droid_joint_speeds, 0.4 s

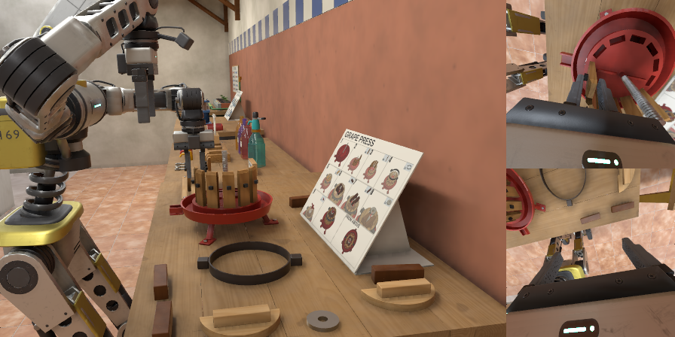R joints 127 71 -82 127 -51 115 -114, 260 -270 372, 0 0 -100, 0 -100 0, 110. L joints 87 32 -86 119 -91 93 -3, 346 77 168, 0 0 -100, 100 0 0, 26. Torso joints 401. Base. Camera 349 -1135 445, 13 97 -22, 99 -14 -3

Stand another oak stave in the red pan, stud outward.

[0.00, 0.00, 0.00, 0.00, 0.00, 0.00, 0.00, 0.00, 0.03, 0.00, 0.03, 0.00, 0.04, 0.03, 0.00, 0.76, 0.000, 0.000, 0.000, 0.000]
